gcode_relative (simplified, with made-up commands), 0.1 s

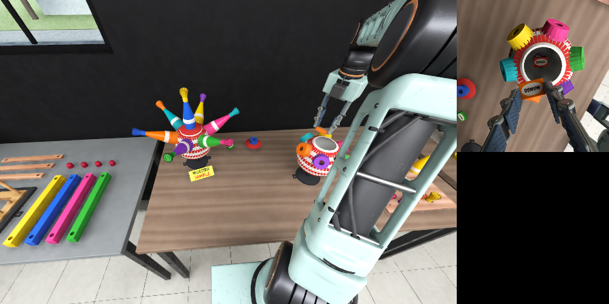R 482 -264 287, 2 -1 -100, -81 -59 -1, 40. Base. Camera 1 129 661, 70 -5 -71, -7 -100 0

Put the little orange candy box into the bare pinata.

G91 G1 X-2.3 Y-8.8 Z-7.7 A0.5 B0.2 C0.0 S37.7
